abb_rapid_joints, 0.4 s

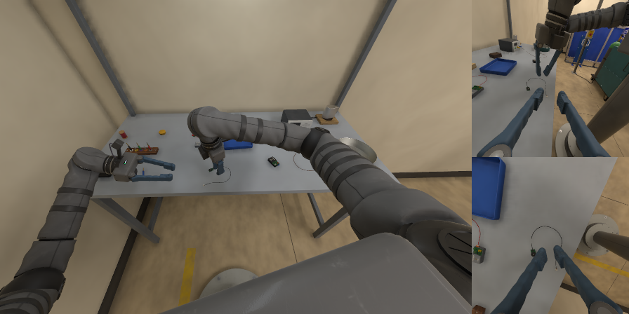R joints 69 22 -72 104 117 -136 22, 499 -63 70, 11 -9 -99, -96 -25 -8, 16. L joints 31 30 -19 86 -108 113 -109, 501 118 109, -20 -93 -30, -98 21 1, 30. Camera 96 -22 576, 65 -18 -74, -27 -96 0
T_ROB_R: MoveAbsJ [68.7,22.1,-72.1,104.3,116.8,-136.3,21.9], vmax, fine, tool0;
T_ROB_R: g_MoveTo 15.9;
T_ROB_L: MoveAbsJ [31.4,30.1,-19.0,86.3,-107.7,113.2,-109.0], vmax, fine, tool0;
T_ROB_L: g_MoveTo 30.2;

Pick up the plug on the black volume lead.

T_ROB_R: MoveAbsJ [65.7,11.7,-71.4,95.6,114.8,-131.8,24.8], vmax, fine, tool0;
T_ROB_L: MoveAbsJ [30.6,29.1,-20.3,84.0,-108.6,111.7,-111.7], vmax, fine, tool0;
